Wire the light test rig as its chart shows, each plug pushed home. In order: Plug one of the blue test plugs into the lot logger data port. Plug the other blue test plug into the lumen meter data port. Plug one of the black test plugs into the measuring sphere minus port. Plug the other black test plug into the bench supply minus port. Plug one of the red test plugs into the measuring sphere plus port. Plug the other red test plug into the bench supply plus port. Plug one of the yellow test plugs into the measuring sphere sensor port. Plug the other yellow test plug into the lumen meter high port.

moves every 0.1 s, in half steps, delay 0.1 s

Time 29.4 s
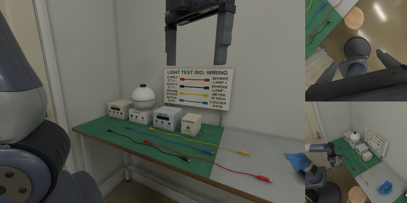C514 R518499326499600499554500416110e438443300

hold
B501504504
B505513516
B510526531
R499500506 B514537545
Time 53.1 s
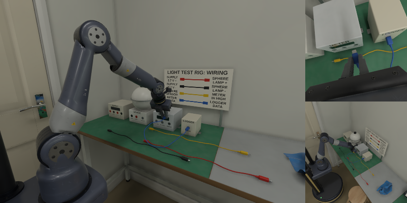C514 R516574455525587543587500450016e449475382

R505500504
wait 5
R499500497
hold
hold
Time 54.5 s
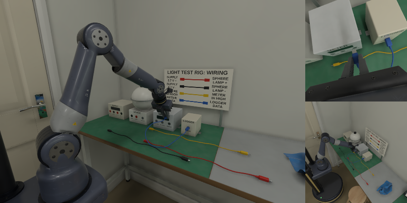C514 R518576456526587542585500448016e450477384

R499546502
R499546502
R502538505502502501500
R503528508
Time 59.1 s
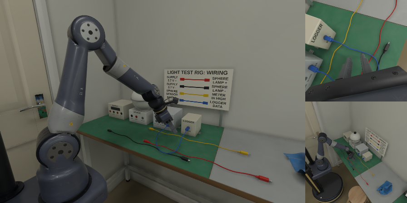C514 R526581419550586505510500400026e446474377

R514504442500538500500
R515504445500536500500
R516504443500536500500
R516506443499536502500
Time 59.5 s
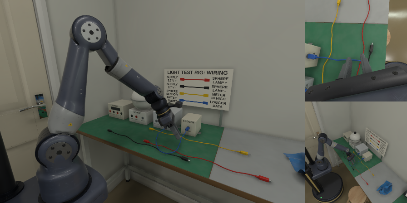C514 R529582406549586491481500402026e448474376

R514510447497534501500
R516518448498536499500
R513528458500534500500
R506536474500528500500
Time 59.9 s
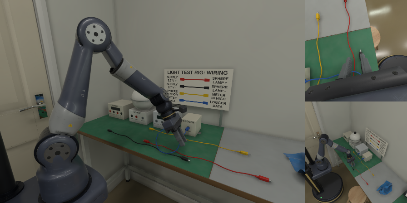C514 R532584394545586477455500411026e453476376

R501530489500518500500
R500514496
R501502498
hold
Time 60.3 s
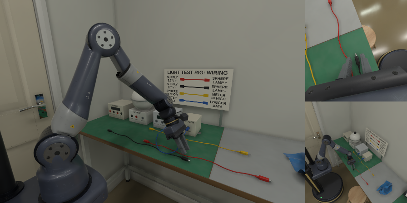C514 R533590391541587471443500418026e458478379

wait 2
R499516502500500500495
R499530506
R499536506
R499532502
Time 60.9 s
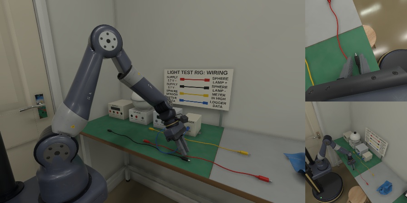C514 R533594391541587471443499418021e460480380

R498526499501500498500
R500516500
R498508499
hold
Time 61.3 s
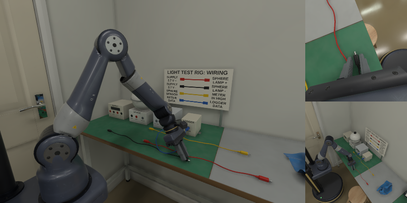C514 R533600392541586471443500418021e464482382

hold
R500500500500500500479
hold
hold
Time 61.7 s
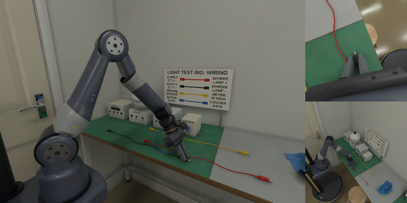C514 R533600392541586471443500418013e464482382

hold
R498494499
R498472499500496500500
R498446499500490500500
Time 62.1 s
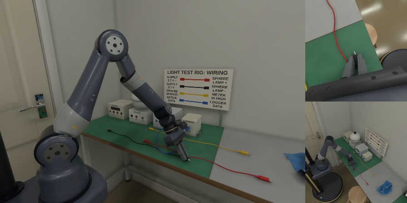C514 R533599392541586471443500418012e464482382

R495422502502484501500
R489408510500476500500
R476414528500472500500
R462424544500472500500
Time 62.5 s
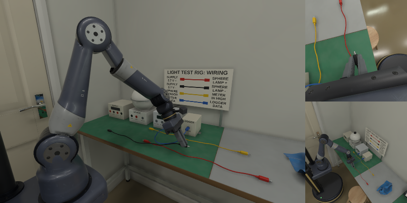C514 R531582394545586478456500410012e452475376

R455430554500472500500
R450434560500470500500
R447440561499470502500
R447444561499472502500
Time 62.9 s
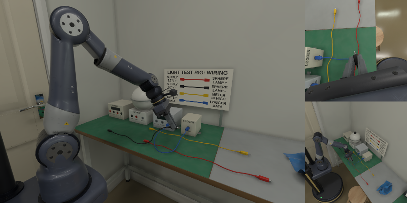C514 R521566406549586488477500403012e437470370

R444446567502470501500
R442450568502470501500
R442458568500472500500
R443464570500472500500
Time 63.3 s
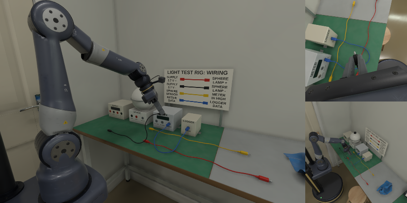C514 R509555421550586500499500400012e428468365

R440470571502472501500
R436474576501470503500
R437484577501470503500
R437490577500470500500
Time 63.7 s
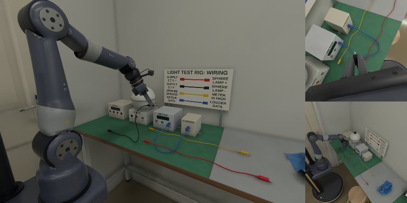C514 R495549437549587511521500402012e424468363

R436498576500472500500
R435506578502470501500
R437514577502470501500
R438522575502472501500
